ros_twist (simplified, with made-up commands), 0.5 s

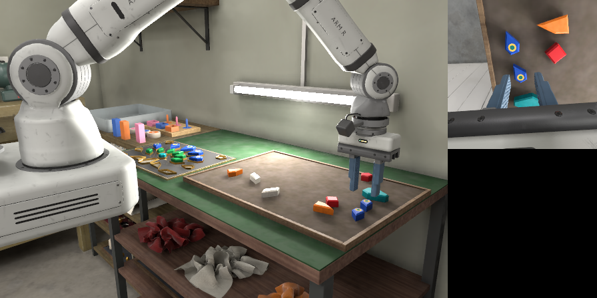R 591 -286 59, 0 0 -100, -18 98 0, 36. Base. Camera -53 -733 355, 53 81 -27, 83 -55 -3

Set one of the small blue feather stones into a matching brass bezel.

twist: {linear: {x: 0.001, y: -0.006, z: -0.005}, angular: {x: 0.00, y: 0.00, z: -0.02}}
gripper: {position: 0.036}
cmd_vel: {linear: {x: 0.000, y: 0.000}, angular: {z: 0.000}}
